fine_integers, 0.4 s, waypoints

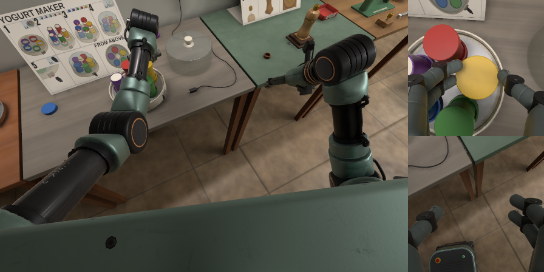R 491 -310 207, 54 -6 -84, -11 -99 0, 86, tips 0 -52 146, 12 51 147, -12 51 147. L 745 158 128, 43 27 -86, 40 -91 -8, 47, tips 0 36 145, 12 -25 146, -12 -32 147. Base. Camera 118 -9 638, 46 -5 -89, -12 -99 0
49140,-30992,20704,29840,-1602,8719,8598,0,-5217,14556,1152,5082,14677,-1152,5099,14676,74487,15849,12845,-28090,-5570,-7319,4725,0,3605,14518,1151,-2460,14606,-1151,-3201,14709,0,0,0

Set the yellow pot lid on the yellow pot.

49132,-30970,20717,29829,-1597,8718,8634,0,-5259,14538,1151,5088,14666,-1151,5134,14674,74514,15908,11439,-28087,-5560,-7318,3262,0,2400,14276,1151,-1667,14403,-1151,-1910,14478,1,4,-2
